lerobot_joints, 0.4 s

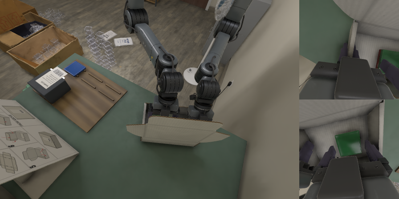R joints 14 -3 -32 79 17 -80 15, 523 -44 890, 26 0 -97, 0 -100 0, 94. L joints 5 -3 -23 81 23 -55 1, 548 110 864, 53 1 -85, 2 -100 0, 13. Torso joints 580. Base. Camera 770 -116 1457, -52 2 -85, -10 99 8
{"right_j1.pos": 14.3, "right_j2.pos": -3.2, "right_j3.pos": -31.6, "right_j4.pos": 79.1, "right_j5.pos": 17.2, "right_j6.pos": -79.6, "right_j7.pos": 14.6, "right_grip.pos": 100, "left_j1.pos": 5.3, "left_j2.pos": -2.9, "left_j3.pos": -22.5, "left_j4.pos": 81.2, "left_j5.pos": 22.8, "left_j6.pos": -55.4, "left_j7.pos": 1.0, "left_grip.pos": 14, "t1.pos": 580.3, "forward.pos": 0.0, "left.pos": 0.0, "turn_left.pos": 0.0}

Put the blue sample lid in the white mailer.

{"right_j1.pos": 11.4, "right_j2.pos": 4.5, "right_j3.pos": -33.3, "right_j4.pos": 96.8, "right_j5.pos": 21.6, "right_j6.pos": -92.4, "right_j7.pos": 16.7, "right_grip.pos": 100, "left_j1.pos": 4.4, "left_j2.pos": -2.6, "left_j3.pos": -22.7, "left_j4.pos": 81.1, "left_j5.pos": 22.6, "left_j6.pos": -53.2, "left_j7.pos": 1.1, "left_grip.pos": 4, "t1.pos": 579.8, "forward.pos": 0.0, "left.pos": 0.0, "turn_left.pos": 0.0}
